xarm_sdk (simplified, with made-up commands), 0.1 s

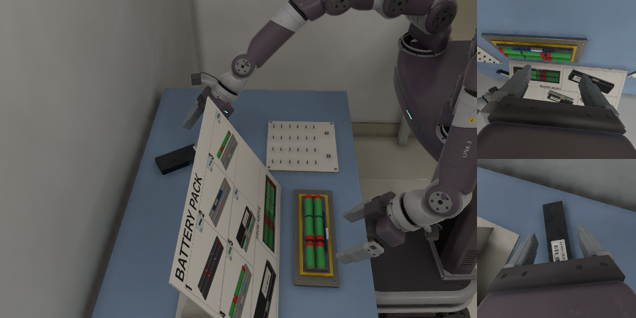R 698 62 73, 61 31 -73, 46 -89 0, 78. L 356 425 107, 63 -19 -76, 28 96 -1, 94. Camera 543 1000 896, 3 -71 -70, -100 -1 -4
right.set_servo_cartesian([698.3, 61.6, 72.9, 180.0, -43.3, 27.4])
right.set_gripper_position(705)
left.set_servo_cartesian([356.2, 424.9, 107.0, -179.0, 40.8, 164.6])
left.set_gripper_position(850)

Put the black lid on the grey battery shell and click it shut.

right.set_servo_cartesian([696.7, 66.3, 62.9, 180.2, -43.4, 27.3])
left.set_servo_cartesian([341.8, 450.4, 109.4, -179.1, 40.7, 164.6])
